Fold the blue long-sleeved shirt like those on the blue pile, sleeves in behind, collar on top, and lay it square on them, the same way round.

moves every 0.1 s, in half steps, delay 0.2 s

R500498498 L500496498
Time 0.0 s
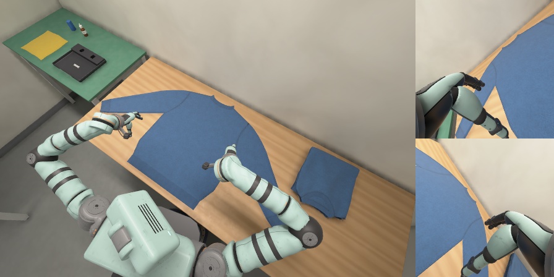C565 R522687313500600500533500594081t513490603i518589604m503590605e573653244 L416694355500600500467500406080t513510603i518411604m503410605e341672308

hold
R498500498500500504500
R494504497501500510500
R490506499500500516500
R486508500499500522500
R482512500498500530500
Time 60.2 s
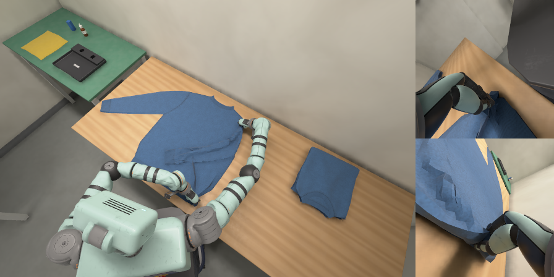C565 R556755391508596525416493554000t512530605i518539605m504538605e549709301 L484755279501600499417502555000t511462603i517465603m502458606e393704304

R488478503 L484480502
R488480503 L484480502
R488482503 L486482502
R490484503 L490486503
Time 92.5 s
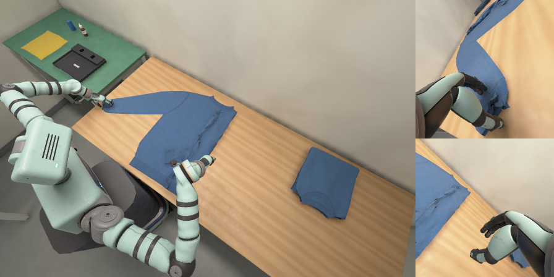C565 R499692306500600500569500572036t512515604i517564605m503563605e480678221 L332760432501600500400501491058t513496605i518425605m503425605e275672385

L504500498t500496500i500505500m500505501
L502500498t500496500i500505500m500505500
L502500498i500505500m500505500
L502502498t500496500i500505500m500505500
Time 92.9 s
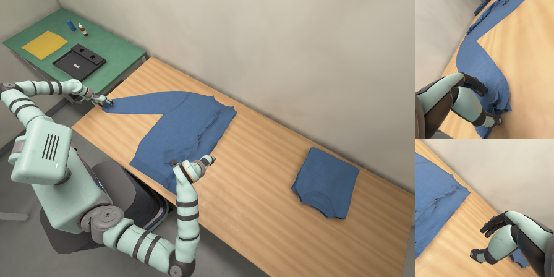C565 R499692306500600500569500572036t512515604i517564605m503563605e480678221 L333759432501600500400501491049t513492605i518430605m503430605e276671386

L502500498t500496500i500505500m500505500
L502500498t500496500i500505500m500505500
L504500498t500496500i500505500m500505500
L504500498t500496500i500505500m500504500
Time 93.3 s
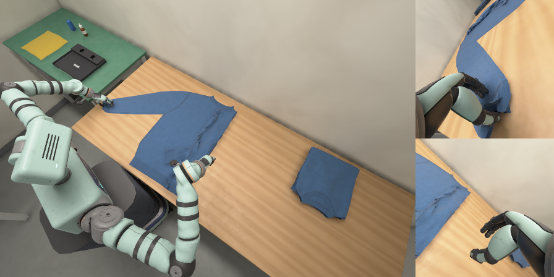C565 R499692306500600500569500572036t512515604i517564605m503563605e480678221 L334759432501600500400501491040t513488605i517435605m503435605e276671386

L504500498t500495500i500505500m500504500
L502500498t500495500i500505500m500504500
L502500498t500495500i500505500m500504501
L504502498t500495500i500505500m500504501
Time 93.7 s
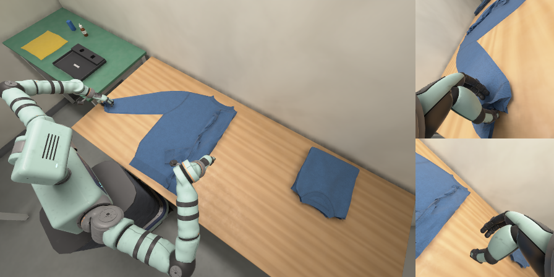C565 R499692306500600500569500572036t512515604i517564605m503563605e480678221 L335759432501600500400501491030t513483605i517440605m503440605e277670387

L504502498t500495500i500505500m500505500
L502500498t500495500i500505500m500505500
L502502498t500495500i500505500m500505500
L504502498t500494500i500505500m500505500
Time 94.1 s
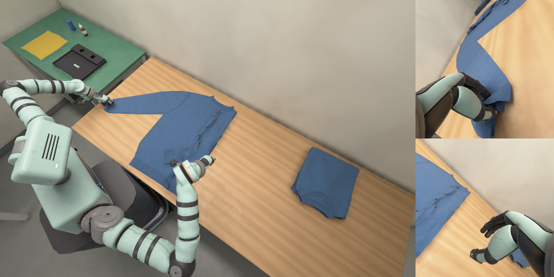C565 R499692306500600500569500572036t512515604i517564605m503563605e480678221 L337759432501600500400501491020t513478605i517445605m503445605e278670388

L502502498t500494500i500505500m500505500
L502502498t500494499i500505500m500505500
Lt499493499i500505500m500505500
Lt499494499i500505500m500505500
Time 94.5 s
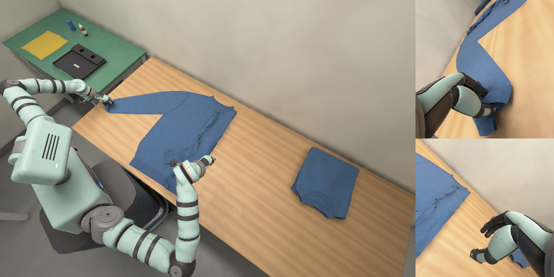C565 R499692306500600500569500572036t512515604i517564605m503563605e480678221 L338759432501600500400501491009t513472605i517450605m503450605e279669389

Li500506500m500505500
Lt500495500i500503500m500505500
Lt500494500i500501499m500506500
Lt500497499i500502499m501503499
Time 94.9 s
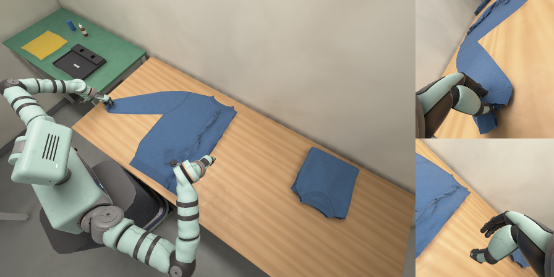C565 R499692306500600500569500572036t512515604i517564605m503563605e480678221 L338759432501600500400501491002t513469605i517454606m503455606e279669389

Lt502481493i499515494m501507497
Lt504467484i498524489m501512494
Lt506458475i497529483m501515491
hold
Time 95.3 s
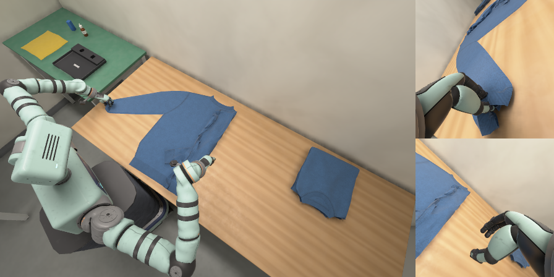C565 R499692306500600500569500572036t512515604i517564605m503563605e480678221 L338759432501600500400501491000t513470606i517457606m504457606e279669389

L496502498
L498500498
L500496498
L502488498
